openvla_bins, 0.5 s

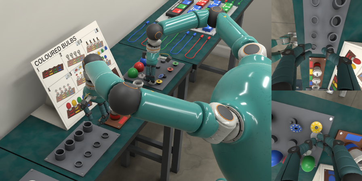R 70 -54 2042, -3 82 57, -22 55 -81, 0, tips 0 -9 146, 12 8 148, -12 6 146. L -147 104 1659, -1 82 57, -88 -28 38, 26, tips 0 22 146, 12 -21 147, -12 -21 146. Base. Camera 1143, 2 -82 -57

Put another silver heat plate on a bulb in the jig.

124 125 127 128 128 128 0 128 129 128 128 126 127 128 127 128 128 128 128 128 128 128 53 128 128 128 128 128 128 128 128 128 128 128 128
